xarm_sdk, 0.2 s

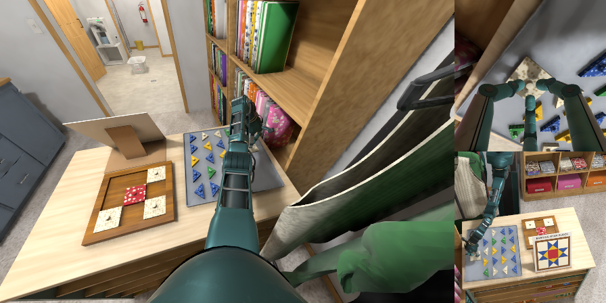R 686 -132 885, 0 0 -100, -43 90 0, 24, tips 0 -20 153, 17 10 152, -17 10 152. Base. Camera 110 -2 1421, 69 -1 -72, -2 -100 0
arm.set_servo_cartesian([686.5, -131.7, 885.5, 179.9, -0.1, -154.6])
arm.set_gripper_position(136)
arm.move_thumb(0.0, -20.1, 152.6)
arm.move_index(17.4, 10.0, 152.3)
arm.move_middle(-17.5, 10.1, 152.2)
base.move(0.0, 0.0, 0.0)

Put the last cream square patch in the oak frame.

arm.set_servo_cartesian([687.5, -131.9, 886.2, 179.9, -0.1, -154.6])
arm.move_thumb(0.0, -20.2, 152.6)
arm.move_index(17.4, 10.2, 152.3)
arm.move_middle(-17.5, 10.2, 152.2)
base.move(0.1, 0.0, 0.0)
